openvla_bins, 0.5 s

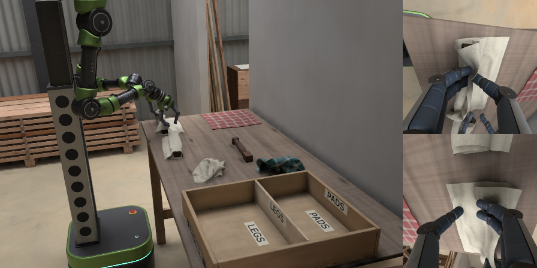R -161 -62 1998, 24 87 43, -95 31 -10, 23, tips 0 -20 145, 12 20 146, -12 19 146. L -239 -113 2141, 32 90 29, 92 -36 12, 0, tips 0 9 144, 12 -4 145, -12 -4 145. Base. Camera 685, -4 -94 -35

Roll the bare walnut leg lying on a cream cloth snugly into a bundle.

128 128 128 128 128 128 41 128 127 130 128 128 129 128 129 130 128 128 128 128 128 128 41 128 134 129 128 120 128 128 120 129 128 128 128
